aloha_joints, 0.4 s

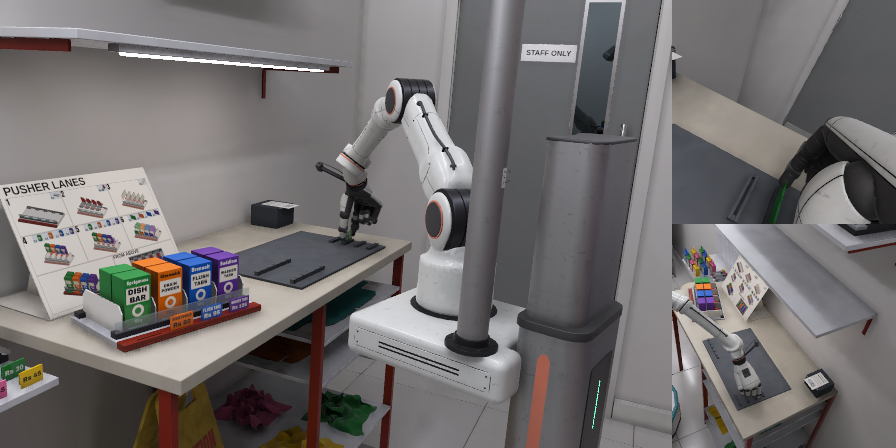R joints 34 47 75 -49 35 71, 701 -481 45, 19 4 -98, 19 -98 0, 29, tips 21 31 176, 22 101 178, 9 61 100, -14 57 89, -30 56 80. Torso joints 541. Base. Camera -496 1086 513, 61 -76 -22, -77 -63 5
[0.586, 0.824, 1.305, -0.857, 0.608, 1.231, 0.21, 0.021, 0.031, 0.176, 0.022, 0.101, 0.178, 0.009, 0.061, 0.100, -0.014, 0.057, 0.089, -0.030, 0.056, 0.080, 0.541, 0.000, 0.000, 0.000]

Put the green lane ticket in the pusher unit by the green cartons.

[0.584, 0.772, 1.298, -0.813, 0.662, 1.149, 0.10, 0.022, 0.047, 0.173, 0.023, 0.086, 0.175, 0.009, 0.061, 0.093, -0.014, 0.059, 0.082, -0.030, 0.058, 0.075, 0.541, 0.000, 0.000, 0.000]
